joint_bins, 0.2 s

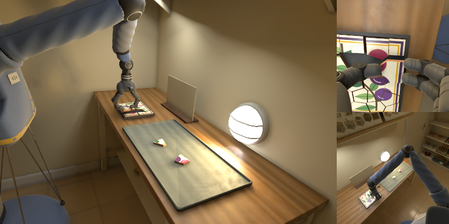R joints 116 5 -115 108 -61 17 3, 638 138 49, 0 0 -100, -99 -16 0, 38, tips 0 -32 159, 15 28 160, -15 28 160. Torso joints 515. Base. Camera 472 -1062 519, 32 87 -37, 95 -31 7

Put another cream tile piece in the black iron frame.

126 128 127 129 129 125 126 38 128 128 128 128 128 128 128 128 128 128 128 128 128
